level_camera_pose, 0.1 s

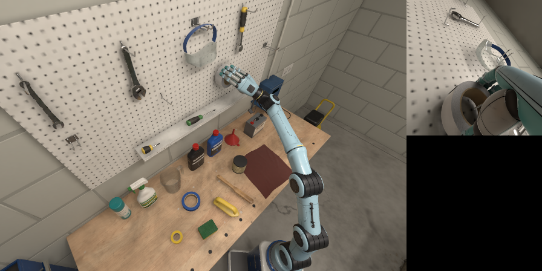R 145 586 888, -64 0 77, -54 -71 -45, 110, tips 19 0 150, 25 128 146, 5 128 147, -15 122 145, -33 120 124. Camera 1140, 1 77 64, 100 -1 0
R536647472436500577446429455110t500500500i500500500m500500500r500500500l500500500

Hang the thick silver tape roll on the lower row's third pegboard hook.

R536646472436500577446429455105t500502500i500499500r500501500l500501500
